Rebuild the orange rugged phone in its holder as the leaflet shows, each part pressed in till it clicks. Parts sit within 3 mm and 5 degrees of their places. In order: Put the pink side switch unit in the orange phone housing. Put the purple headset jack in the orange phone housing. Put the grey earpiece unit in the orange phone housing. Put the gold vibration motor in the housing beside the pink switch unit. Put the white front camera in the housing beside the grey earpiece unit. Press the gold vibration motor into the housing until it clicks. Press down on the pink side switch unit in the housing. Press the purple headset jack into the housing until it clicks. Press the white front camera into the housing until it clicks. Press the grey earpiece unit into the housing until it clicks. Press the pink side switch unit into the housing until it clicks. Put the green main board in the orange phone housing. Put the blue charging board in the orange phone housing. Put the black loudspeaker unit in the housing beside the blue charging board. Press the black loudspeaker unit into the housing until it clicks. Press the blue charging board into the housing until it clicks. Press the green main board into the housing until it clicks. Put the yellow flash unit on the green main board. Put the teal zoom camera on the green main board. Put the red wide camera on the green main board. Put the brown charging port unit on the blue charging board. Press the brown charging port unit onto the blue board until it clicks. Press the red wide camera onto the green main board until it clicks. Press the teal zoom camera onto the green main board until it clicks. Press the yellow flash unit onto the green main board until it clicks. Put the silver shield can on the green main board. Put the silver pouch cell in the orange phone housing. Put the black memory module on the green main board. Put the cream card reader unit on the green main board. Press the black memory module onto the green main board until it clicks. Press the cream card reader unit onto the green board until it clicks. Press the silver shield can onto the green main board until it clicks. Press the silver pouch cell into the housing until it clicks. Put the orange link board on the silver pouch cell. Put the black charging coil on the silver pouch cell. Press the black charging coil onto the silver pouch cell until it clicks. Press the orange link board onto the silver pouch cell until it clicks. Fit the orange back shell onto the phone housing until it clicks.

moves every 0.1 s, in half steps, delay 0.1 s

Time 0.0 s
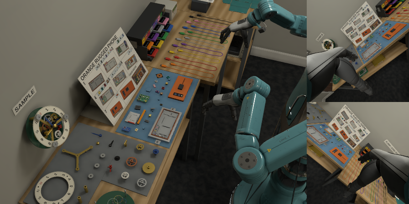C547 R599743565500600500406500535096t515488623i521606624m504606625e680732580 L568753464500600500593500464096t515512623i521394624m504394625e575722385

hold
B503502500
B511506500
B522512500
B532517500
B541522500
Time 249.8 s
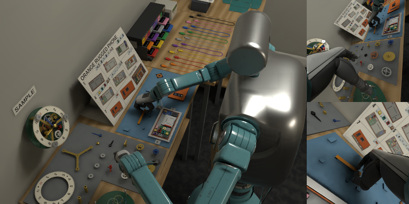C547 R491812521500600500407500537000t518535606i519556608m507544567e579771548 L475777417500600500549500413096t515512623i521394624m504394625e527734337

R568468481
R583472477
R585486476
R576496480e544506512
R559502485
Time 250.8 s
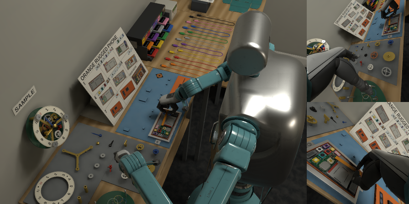C547 R518807513500600500407500537000t517535606i518556608m507544566e595774552 L476777417500600500549500413096t515512623i521394624m504394625e527734337

R500500500
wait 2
R500510500
R500518500i501496498
R500518500499502498500
R500514500
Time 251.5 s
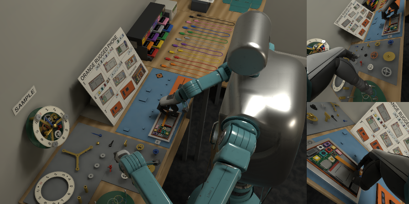C547 R518809513500600500407500537000t517535606i519556608m507544566e596774552 L476777417500600500549500413096t515512623i521394624m504394625e527734337

R500510500500500500500
R500508500
hold
hold
R500500500
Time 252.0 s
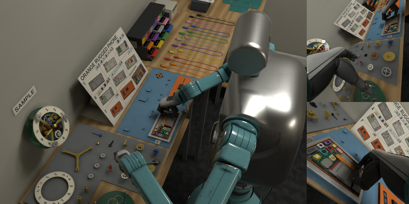C547 R518811513500600500407500537000t517535606i519555608m507544566e596775551 L476777417500600500549500413096t515512623i521394624m504394625e527734337

R500498500500502500500
R502498499500508500500
R501500497500514500500
R501502497500512500500
R500504500
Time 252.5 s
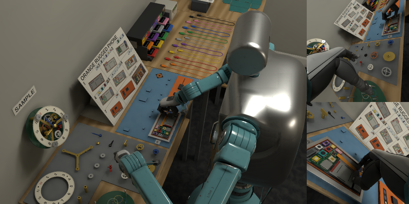C547 R519811513500600500410500544000t517535606i519555608m507544566e596776549 L476777417500600500549500413096t515512623i521394624m504394625e527734337

hold
hold
hold
R500500500
R500500500500498500500
R498500501500492500500
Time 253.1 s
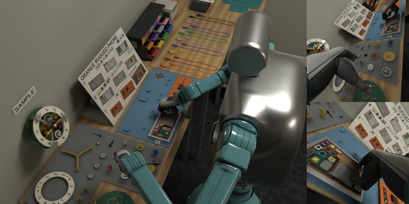C547 R519811513500600500410500544000t517535606i519555608m507544566e596776549 L476777417500600500549500413096t515512623i521394624m504394625e527734337

R498500501500488500500
R498502501
R500504500
hold
hold
R500504500500498500500
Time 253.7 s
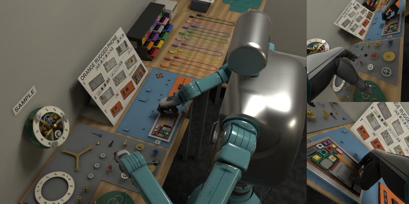C547 R518811513500600500408500539000t517535606i519555608m507544566e596775551 L476777417500600500549500413096t515512623i521394624m504394625e527734337

hold
hold
R500500500
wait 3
Rt501502499i500498498
Rt500501500i500499500
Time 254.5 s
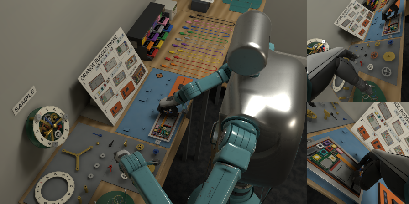C547 R518811513500600500408500539000t517535606i519555608m507544566e597775551 L476777417500600500549500413096t515512623i521394624m504394625e527734337

Rt500499500i500501500
hold
Rt500498500i500502500
Rt500497500i500503500
Rt500495500i499506500
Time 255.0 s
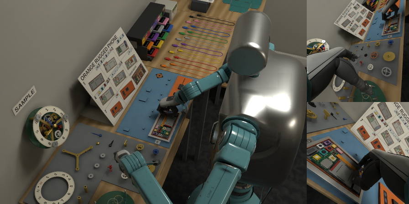C547 R518811513500600500408500539001t517534606i519556608m507544566e597775551 L476777417500600500549500413096t515512623i521394624m504394625e527734337

Rt500497500i499506500m500500504
Rm500500506
Rm500500506
hold
Rm500500502
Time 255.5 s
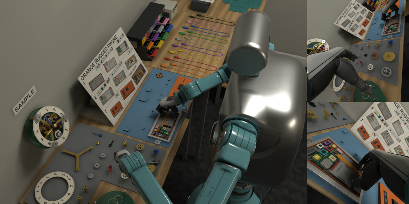C547 R518811513500600500408500539008t517530606i518563608m507544573e597775551 L476777417500600500549500413096t515512623i521394624m504394625e527734337

hold
hold
R500494500t500495501i499505500
R501488502t499490501i498510500
R499482513500496500500i499509500
R498480527500490500500
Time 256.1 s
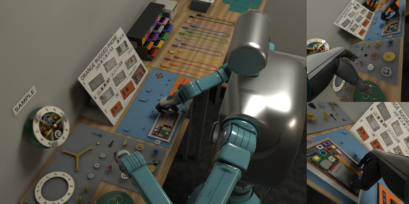C547 R518809514500600500407500537021t516522607i517572608m507544574e596774552 L476777416500600500549500413096t515512623i521394624m504394625e527734337

R496486547500484500500
R494496563500482500500
R492500581500480500500
R491500594500478500500
R492500601500478500500
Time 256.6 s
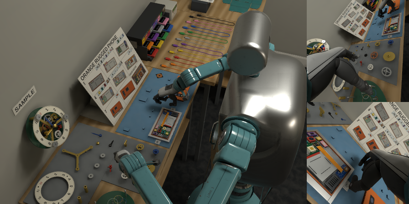C547 R517807533500600500402500521023t516521607i517573608m507544574e603764566 L476777417500600500549500413096t515512623i521394624m504394625e527734337

R491500599500480500500
R491500599500480500500
R491500599500478500500
R491500599500478500500
R491500599500480500500
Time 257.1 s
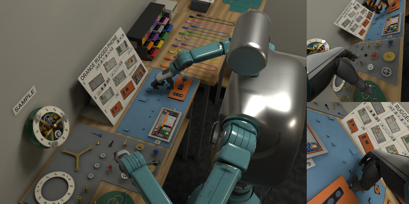C547 R514807557500600500400500503023t516521607i517573608m507544574e608752575 L476777417500600500549500413096t515512623i521394624m504394625e527734337

R491500599500480500500
R490500597500478500500
R492500585500478500500
R493500568501478502500
R496500547501482502500
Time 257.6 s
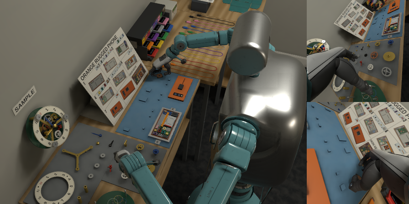C547 R512807583500600500402500482023t516521607i517573608m507544574e604744579 L476777417500600500549500413096t515512623i521394624m504394625e527734337

R496500532500486500500
R498500520500490500500
R499500513500494500500
hold
hold
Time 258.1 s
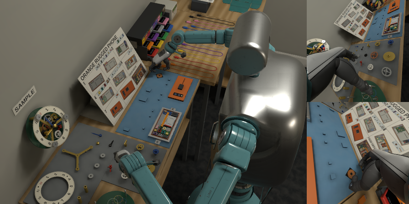C547 R511807589500600500403500474023t516521607i517573608m507544574e601745579 L476777417500600500549500413096t515512623i521394624m504394625e527734337

hold
hold
hold
R500514500502500499500
R499526498
R497532499
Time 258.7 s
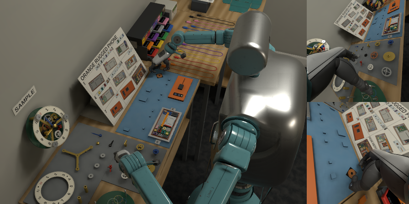C547 R511810589500600500403500474023t516521607i517573608m507544574e601746578 L476777417500600500549500413096t515512623i521394624m504394625e527734337

R498530501
R500524500
R502518499
R500514500
R500508500
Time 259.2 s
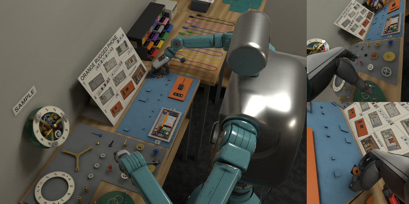C547 R511816589500600500403500474023t516521607i517573608m507544574e599749577 L476777417500600500549500413096t515512623i521394624m504394625e527734337

R500504500
hold
hold
Rt501505499i500495500
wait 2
Rt500502500i500495500
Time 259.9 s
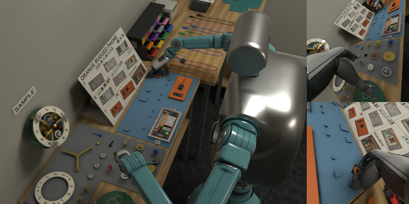C547 R511816589500600500403500474017t517524606i517569607m507544574e599749576 L475777416500600500549500413096t515512623i521394624m504394625e527734337

Rt499499500i500499500
Rt500501499i501497499m500500498
Rm500500497
Rt500503499i500496499m500500497
Rm500500497
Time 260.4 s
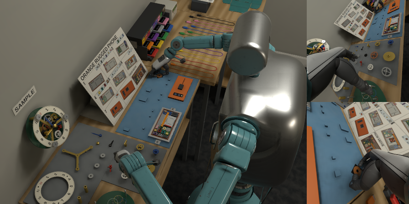C547 R511816589500600500403500474017t517524606i517569607m507544572e599749576 L476777417500600500549500413096t515512623i521394624m504394625e527734337

Rt500503499m500500497
Rm500500497
R500498500
R500492500m500500497
R500482494500498500500
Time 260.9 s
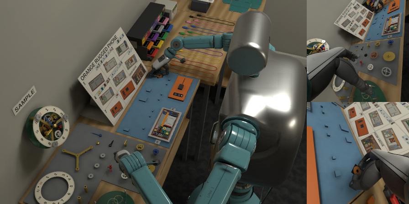C547 R511816589500600501403500474017t517524606i517569608m507544567e599749576 L475777417500600500549500413096t515512623i521394624m504394625e527734337

R501474482500492500500e506482510
R505470465500484500500
R507468448500478500500
R509472427499474498500
R511480411499474498500m500501499
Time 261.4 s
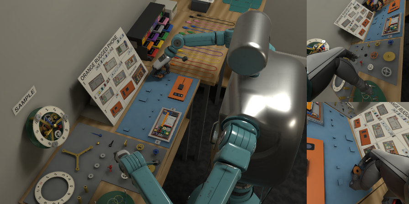C547 R513808577500600501409501459017t517524606i517569608m507544565e602745579 L476777417500600500549500413096t515512623i521394624m504394625e527734337

R512490404500474500500
R512496402498474501500
R512500402497474499500
R512500402499474498500
R513500400500474500500
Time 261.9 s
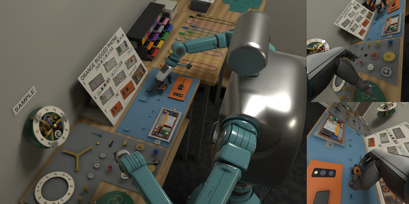C547 R516807554501600501420501440017t517524606i517569608m507545564e603746578 L476777417500600500549500413096t515512623i521394624m504394625e527734337

R511500400498474501500
R512502402497474499500
R512500402500474500500
R512500402500474500500
R512500402498474501500
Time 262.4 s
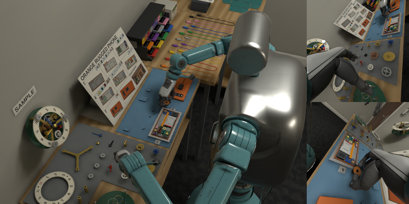C547 R519807524500600501439501421017t517524606i517569608m507545564e596753573 L476777417500600500549500413096t515512623i521394624m504394625e527734337

R513500410498472501500
R512500424499472498500e462514481
R506500441499476498500
R504500457500480500500
R504500472500486500500
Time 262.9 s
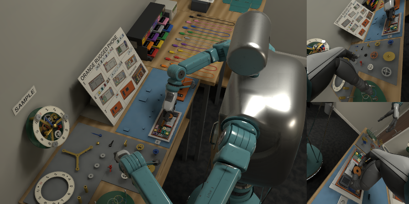C547 R521807506501600500457501410017t517524606i517569608m507545564e589757569 L475777417500600500549500413096t515512623i521394624m504394625e527734337

R502500484498492501500
hold
R501500497
hold
R500500500
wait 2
R502508499502500499500
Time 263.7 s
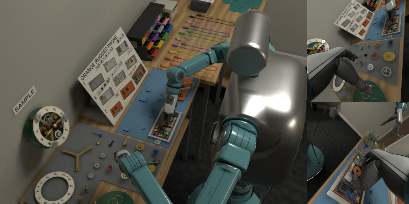C547 R522807503500600500462500408017t517524606i517569608m507545564e587758567 L476777417500600500549500413096t515512623i521394624m504394625e527734337

R502514499
R502516499
R500512500
R500508500
R500504500
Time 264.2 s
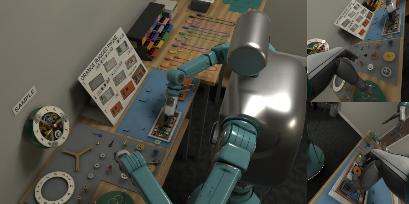C547 R522810503500600501462501408017t517524606i517569608m507545564e587759567 L476777417500600500549500413096t515512623i521394624m504394625e527734337

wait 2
Rt500501499i500498499
Rt501500500i500499500
Rt500499500i500501500
Rt500498500i500502500
Rt499497500i499503500m500500501
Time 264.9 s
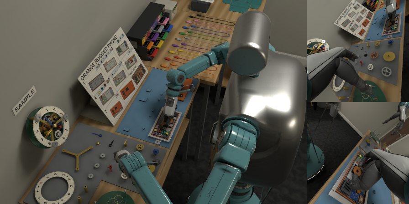C547 R522810503501600501462501408018t517524606i517569608m507545564e587759566 L476777417500600500549500413096t515512623i521394624m504394625e527734337

Rt499497500i499504500m500499505
Rm500500506
Rm500500506
Rm500500505
hold
